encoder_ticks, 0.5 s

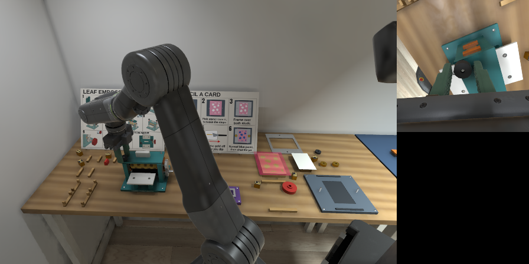R joints -12 35 78 0 67 -18, 581 44 139, 0 0 -100, 51 -86 0, 34. Torso joints 438. Base. Camera -102 252 693, 63 -54 -56, -65 -76 0
1912,2446,2934,2048,2814,1838,34,438,0,0,2048

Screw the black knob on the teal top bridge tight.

1912,2444,2937,2048,2811,1168,34,438,0,0,2048
